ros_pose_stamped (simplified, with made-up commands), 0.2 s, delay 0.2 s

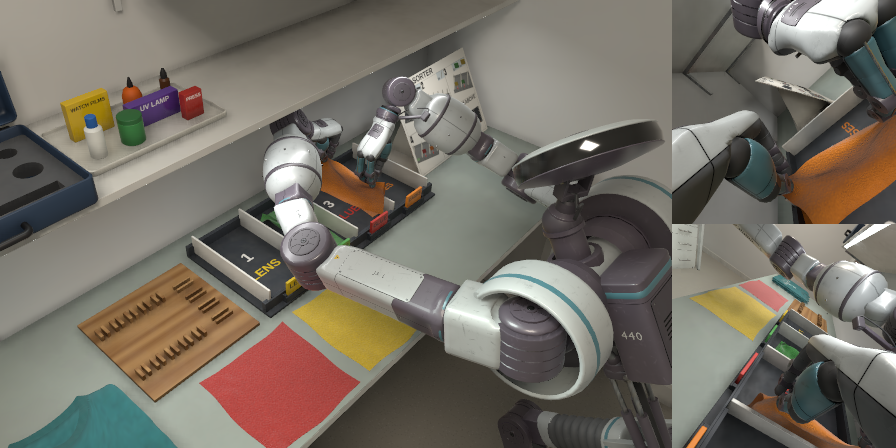R 768 -170 123, 0 2 -100, -4 100 2, 0, tips 20 53 152, 30 69 155, 6 59 151. L 943 -171 125, 21 -29 -94, -3 95 -30, 0, tips 19 -43 154, 26 -61 154, 5 -59 154. Base. Camera -143 965 1131, 53 -57 -63, -72 -69 2
right_pose: {position: {x: 0.7676, y: -0.1697, z: 0.1227}, orientation: {x: 0.018, y: -1.000, z: -0.008, w: 0.001}}
right_gripper: {position: 0.0000}
right_thumb: {thumb_x: 0.0205, thumb_y: 0.0526, thumb_z: 0.1517}
right_index: {index_x: 0.0305, index_y: 0.0686, index_z: 0.1551}
right_middle: {middle_x: 0.0065, middle_y: 0.0593, middle_z: 0.1515}
left_pose: {position: {x: 0.9432, y: -0.1709, z: 0.1250}, orientation: {x: -0.031, y: 0.983, z: -0.150, w: 0.100}}
left_gripper: {position: 0.0000}
left_thumb: {thumb_x: 0.0193, thumb_y: -0.0429, thumb_z: 0.1543}
left_index: {index_x: 0.0257, index_y: -0.0614, index_z: 0.1542}
left_middle: {middle_x: 0.0053, middle_y: -0.0593, middle_z: 0.1540}
base: {forward: 0.0000, left: 0.0000, turn_left: 0.000}

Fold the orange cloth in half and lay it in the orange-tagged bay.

right_pose: {position: {x: 0.7686, y: -0.2042, z: 0.1098}, orientation: {x: 0.018, y: -0.999, z: 0.043, w: 0.001}}
right_thumb: {thumb_x: 0.0245, thumb_y: 0.0736, thumb_z: 0.1429}
right_index: {index_x: 0.0290, index_y: 0.0494, index_z: 0.1468}
right_middle: {middle_x: 0.0065, middle_y: 0.0569, middle_z: 0.1505}
left_pose: {position: {x: 0.9444, y: -0.2057, z: 0.1120}, orientation: {x: -0.031, y: 0.983, z: -0.150, w: 0.102}}
left_gripper: {position: 0.0002}
left_thumb: {thumb_x: 0.0242, thumb_y: -0.0747, thumb_z: 0.1425}
left_index: {index_x: 0.0289, index_y: -0.0433, index_z: 0.1468}
left_middle: {middle_x: 0.0065, middle_y: -0.0515, middle_z: 0.1498}
base: {forward: -0.0001, left: 0.0000, turn_left: 0.000}
